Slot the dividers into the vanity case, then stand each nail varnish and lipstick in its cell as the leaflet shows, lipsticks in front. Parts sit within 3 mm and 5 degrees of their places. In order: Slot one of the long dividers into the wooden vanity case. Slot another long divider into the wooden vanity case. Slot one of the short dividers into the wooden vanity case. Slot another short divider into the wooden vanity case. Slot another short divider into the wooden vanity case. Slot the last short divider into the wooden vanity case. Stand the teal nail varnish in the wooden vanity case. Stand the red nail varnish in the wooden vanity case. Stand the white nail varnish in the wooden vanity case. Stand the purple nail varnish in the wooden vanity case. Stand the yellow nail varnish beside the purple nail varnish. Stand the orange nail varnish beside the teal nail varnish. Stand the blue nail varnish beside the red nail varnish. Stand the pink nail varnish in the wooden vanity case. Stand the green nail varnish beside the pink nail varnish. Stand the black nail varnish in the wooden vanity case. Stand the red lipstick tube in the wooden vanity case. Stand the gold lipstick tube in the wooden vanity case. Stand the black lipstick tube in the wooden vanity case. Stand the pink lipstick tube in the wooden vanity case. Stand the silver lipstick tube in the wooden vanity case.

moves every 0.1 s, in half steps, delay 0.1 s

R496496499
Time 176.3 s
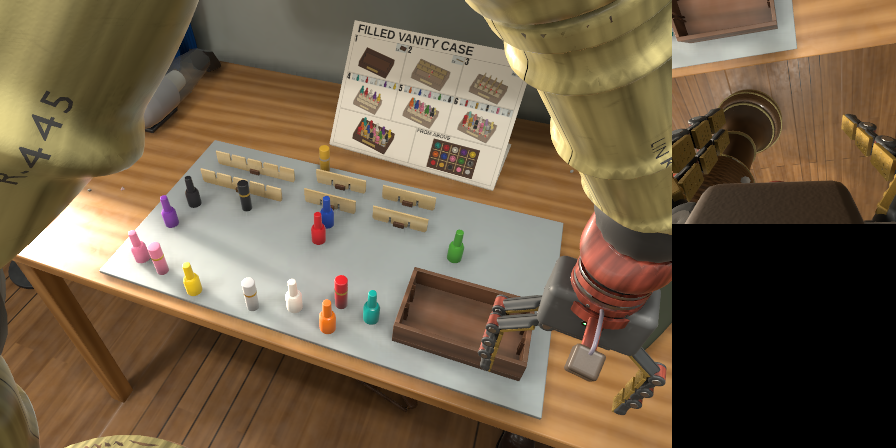C546 R562640324499600500590500456132e497495291

B503501500
B510503500
B519505500
B527507500
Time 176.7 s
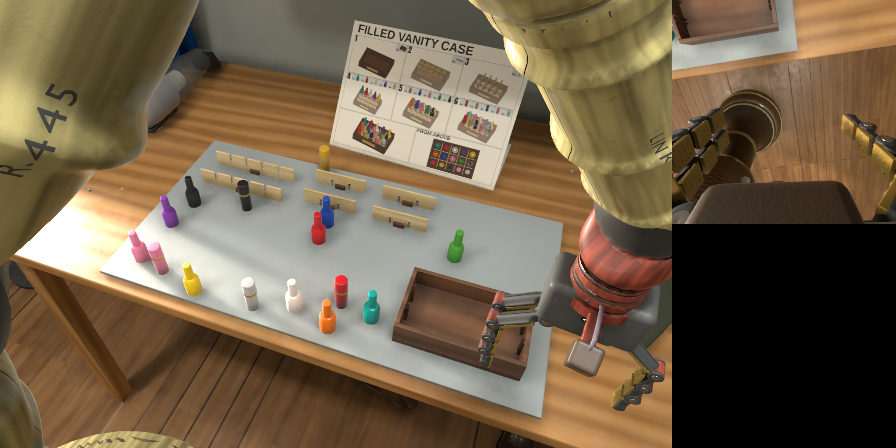C546 R562639326499600500590501456132e498495293

B532509500
B534509500
R497496497 B532509500
B527508500
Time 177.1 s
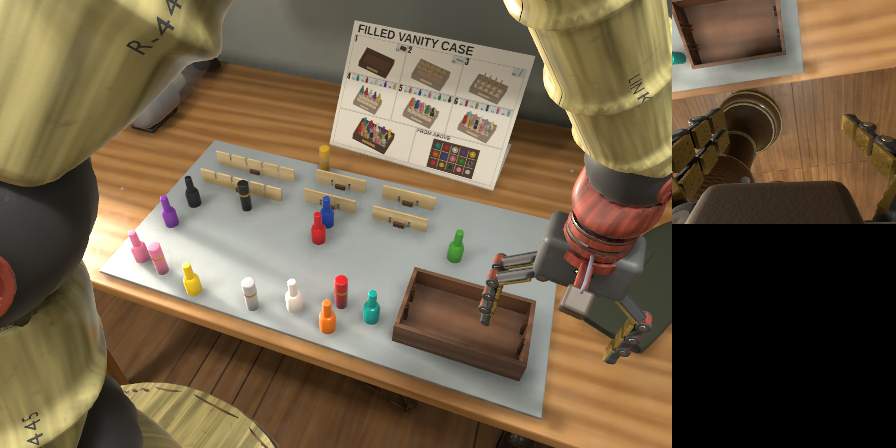C546 R565640341499600499590500456132e500495306

B520505500
B511502500
hold
hold
